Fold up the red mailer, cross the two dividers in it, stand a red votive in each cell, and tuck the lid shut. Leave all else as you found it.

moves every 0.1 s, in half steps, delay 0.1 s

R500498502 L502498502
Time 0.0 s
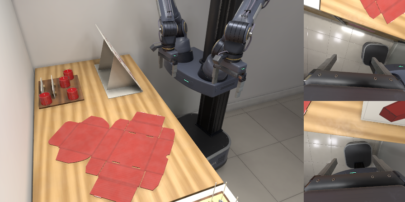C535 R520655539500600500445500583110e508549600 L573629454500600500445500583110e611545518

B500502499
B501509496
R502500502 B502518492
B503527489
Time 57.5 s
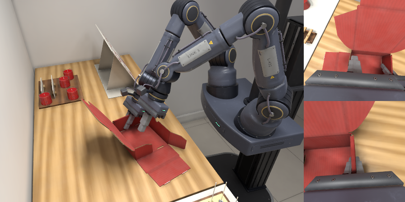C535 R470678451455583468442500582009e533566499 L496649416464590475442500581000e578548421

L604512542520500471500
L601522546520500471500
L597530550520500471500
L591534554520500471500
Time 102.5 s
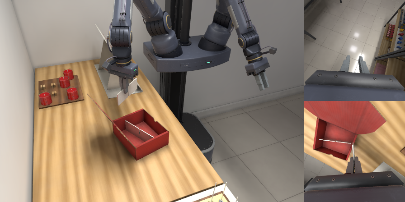C535 R475637454500600500414500551002e474536520 L628646483537582456423500437026e578536547

R541534412498522500500
R531538418498520500500
R526544425498516500500
R519546451498510500500
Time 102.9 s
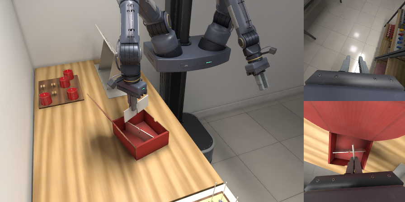C535 R483646436500600500423500564002e479548504 L628646483537582456423500437026e578535547

R509542477
R502522494
hold
hold
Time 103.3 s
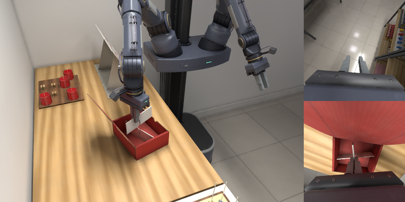C535 R484652432500600499424501565002e480553500 L628646483537582456423500437026e578535548

R500498502
R500500502
R502512504502500502500
R502522504
R500524504
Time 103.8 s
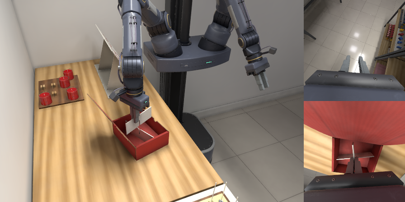C535 R484654433500600500424499565002e481554499 L628646483537582456423500437026e578535548

R498520504
R500520504
R502520502
R502518502
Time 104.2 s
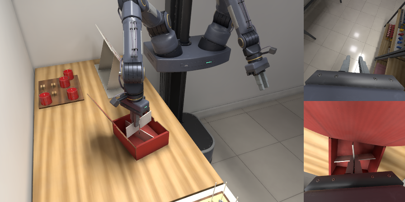C535 R484659433500600501424499565002e480557497 L628646483537582456423500437026e578535548

R502516502
R502510502
hold
hold
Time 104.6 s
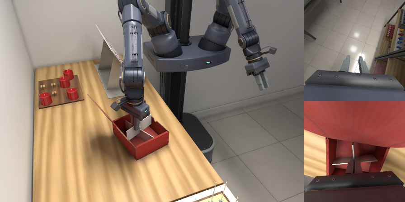C535 R484663433499600500424499565002e480558497 L628646483537582456423500437026e578535548

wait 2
R502500502
R502504502498500498500
R500506504
R500508504
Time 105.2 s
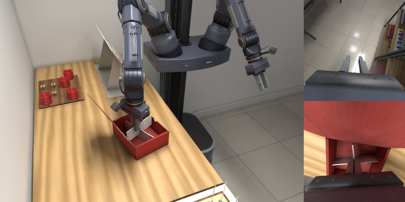C535 R484664433500600500424501565002e480559497 L628646483537582456423500437026e578535548

R502510502
R502512502
R500514502
R500516502
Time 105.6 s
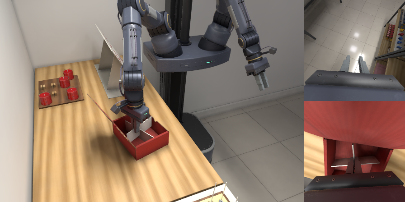C535 R484667433501600500424501565002e480560496 L628646483537582456423500437026e578535548

R502516502
R502514502
R502510502
R502508502
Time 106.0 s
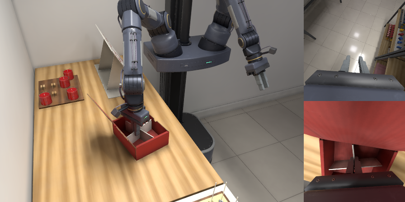C535 R484670433501600500424501565002e480563494 L628646483537582456423500437026e578535548

hold
hold
hold
R500498502500500500514
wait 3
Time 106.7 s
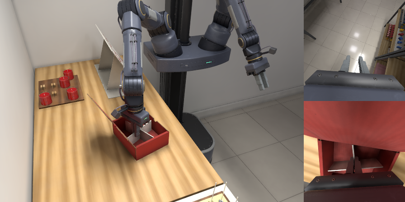C535 R484671433501600500424501565002e480563494 L628646483537582456423500437026e578535548

hold
hold
R502480504
R502448504e495476514
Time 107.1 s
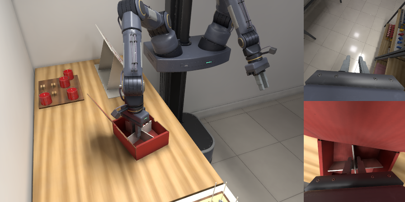C535 R484671433501600500424500565016e480562495 L628646483537582456423500437026e578535548

R491426512500504500503
R470416528500510500500
R451430547500516500509
R436452562500524500500
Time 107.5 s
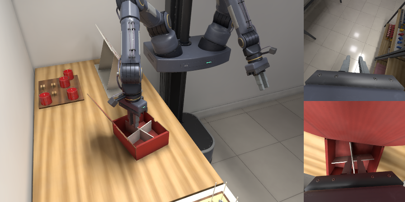C535 R480655437500600499427501569020e477550504 L628646483537582456423500437026e578535548

R426468572502528500506
R423470574502528500500
R423470576500526500506
R423472576500526500500
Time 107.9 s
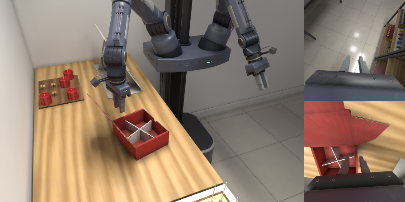C535 R463648452500600500443500582037e471541516 L628646483537582456423501437026e578536548

R423476574502528500505
R421482575502528500500
R419486575500528500506
R419490575500528500500e480490539
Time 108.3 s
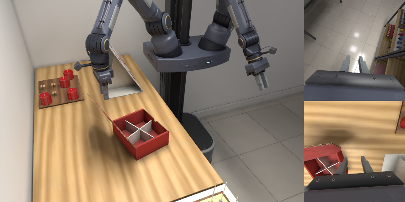C535 R445644468500600500462500592048e468535526 L628646483537582456423500437026e578536547

R421496575500528500506e478494535
R423500574500528500500
R419504577500528500506
R419510577500528500500
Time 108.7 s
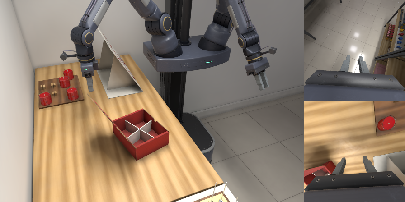C535 R427643484501600500482500598060e463535533 L628646483537582456423500437026e578536547

R421514575500528500506
R419516575500528500500
R423518574500526502505
R428522570502524502500
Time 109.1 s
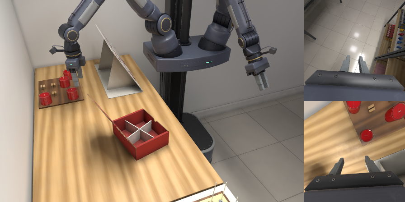C535 R409647500501600500504500600071e457538535 L628646483537582456423500437026e578536547

R441528557500520500500
R464538538500514500500
R483532519
R496512508500502502500
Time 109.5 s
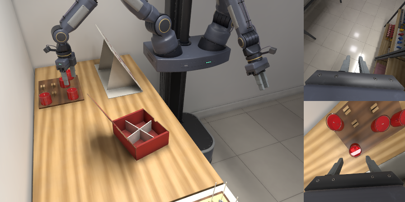C535 R398654510501600500517500599071e451544535 L628646483537582456423500437026e578536547

hold
hold
hold
R502528502
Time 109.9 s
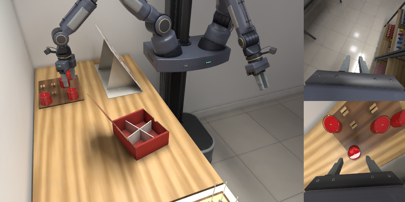C535 R398655511500600500517500598071e451544535 L628646483537582456423500437026e578536547

R502556502500500500497
R500560502
R500546502
R502524502
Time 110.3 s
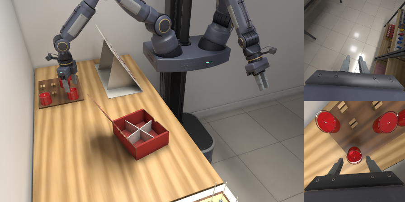C535 R398666511501600500517500599071e446551533 L628646483537582456423501437026e578536547

R502506502
hold
R502498502500500500472
hold
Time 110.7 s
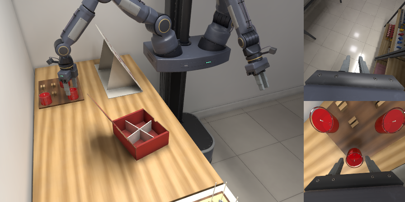C535 R398668510500600500517500599061e446551532 L628646483537582456423500437026e578536547

hold
hold
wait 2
R502466502e507482514
R504434500
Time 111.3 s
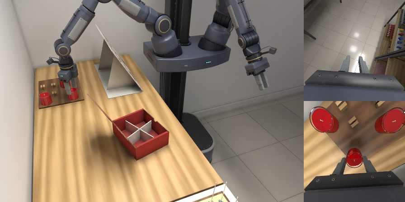C535 R398668510501600500517500599053e447550534 L628646483537582456423500437026e578536547

R521416491
R544418475
R569444460
R585476449
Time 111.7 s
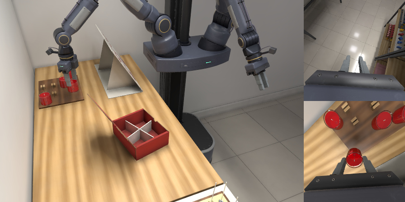C535 R404651506500600500517500599053e456539536 L628646483537582456423500437026e578536547

R594492443
R594492443
R594492443
R593492445
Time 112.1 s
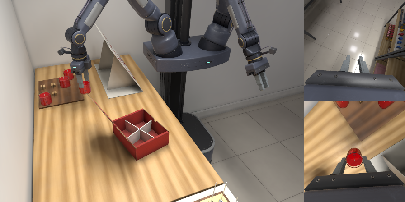C535 R425649494500600500517500599053e464534532 L628646483537582456423501437026e578536547

R594492443
R596492442
R594492441
R590492441
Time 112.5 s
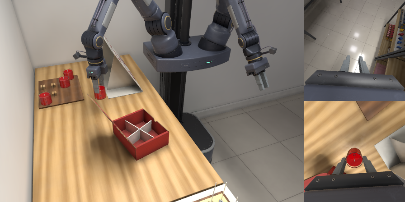C535 R445648481500600500517500599053e471532528 L628646483537582456423500437026e578536547

R590492437
R584492435e520510467
R582492429
R581492423
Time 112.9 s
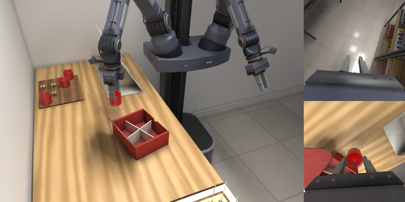C535 R465647466500600501517499598053e477534520 L628646483537582456423500437026e578536548

R573492420
R565492414
R556492407
R546494405498498500500
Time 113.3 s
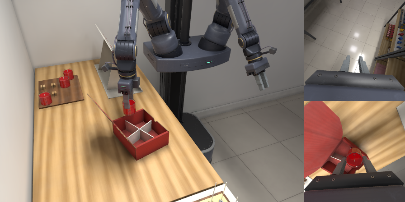C535 R480646448500600501517499598053e484541509 L628646483537582456423500437026e578536548

R542498402
R533506410
R516520433
R502530460
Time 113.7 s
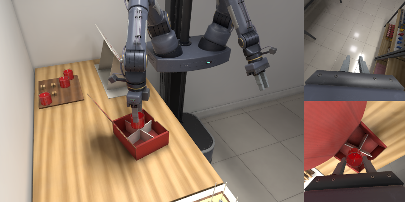C535 R488647427500600500516499599053e490554496 L628646483537582456423500437026e578535548

R497518486
hold
R500496504
hold
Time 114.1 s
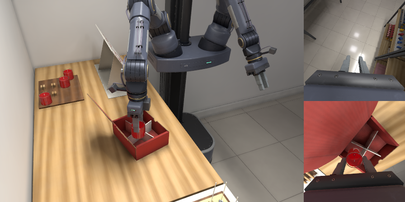C535 R488651423500600500516500599053e490557494 L628646483537582456423500437026e578535548

R500502502
R500524500
R498548500500502500500
R498564500e493542482
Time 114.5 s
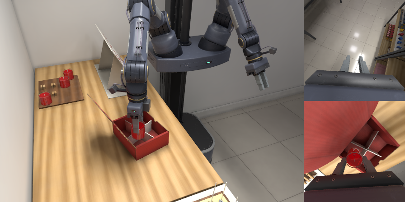C535 R487655423500600500517500599053e490561492 L628646483537582456423500437026e578536548

R502566502
R502552504
R502536502500500500510
R502516502500500500506
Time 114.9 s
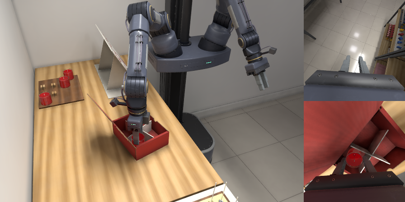C535 R487668423500600500517500598053e489568489 L628646483537582456423500437026e578536548

hold
hold
hold
hold
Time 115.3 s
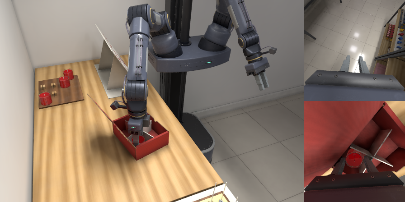C535 R487670423500600500517500599059e489568489 L628646483537582456423500437026e578536548

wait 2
R500466502
R498434504
R487416519498496500500
R470418536500492500500
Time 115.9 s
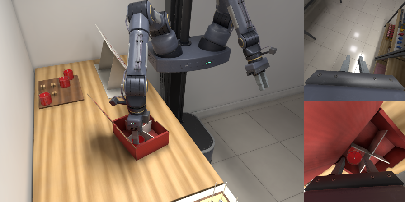C535 R487661423500600500517500599059e488560493 L628646483537582456423500437026e578536548

R449430555500488500500
R438450570500486500503
R433460576500484500500
R431460576502484500504
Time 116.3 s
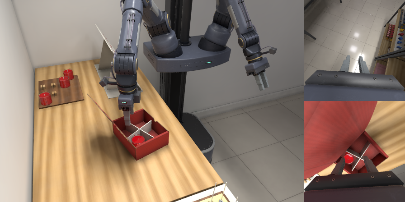C535 R475647436500600499507501600059e480546505 L628646483537582456423500437026e578536548

R433460574502484500500
R431460574500484502500e466462560
R431464574500484502500
R427466574502484500500
